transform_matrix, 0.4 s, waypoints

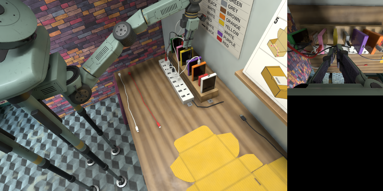R 846 81 198, -19 -1 -98, 2 -100 0, 7. Base. Camera 497 -696 798, 3 66 -75, 94 -28 -20
matrix: 0.982 0.017 -0.186 0.846 0.016 -1.000 -0.005 0.081 -0.186 0.002 -0.983 0.198; gripper: 0.007
base: 0.000 0.000 0.000

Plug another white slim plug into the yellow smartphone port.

matrix: 0.981 0.016 -0.191 0.849 0.015 -1.000 -0.006 0.081 -0.191 0.003 -0.981 0.196; gripper: 0.005
